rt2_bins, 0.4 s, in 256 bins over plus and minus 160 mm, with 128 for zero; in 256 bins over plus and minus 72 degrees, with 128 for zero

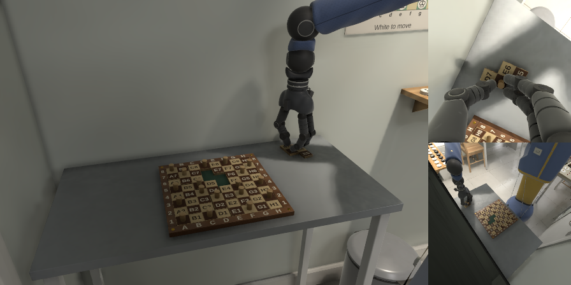R 740 -413 37, 1 0 -100, -99 -12 -1, 13, tips 0 -18 177, 15 17 178, -15 18 178. Camera 96 300 514, 75 -49 -45, -56 -83 -2

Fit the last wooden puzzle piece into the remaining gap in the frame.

0 128 128 126 128 128 128 255 128 133 128 128 124 128 128 124 128
